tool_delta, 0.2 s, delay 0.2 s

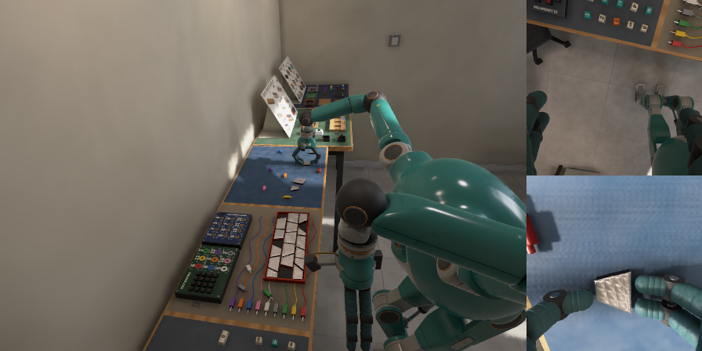R 155 777 1372, -1 100 1, -96 -1 30, 36, tips 0 -27 130, 12 26 131, -12 26 131. L 120 520 374, 0 100 0, 5 0 100, 126, tips 0 75 145, 12 -74 147, -12 -74 147. Base. Camera 786, -4 52 85, 100 8 0

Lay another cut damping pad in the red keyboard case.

R500500502500500500491t500505500i500495500m500496500 L500500500 B500500500
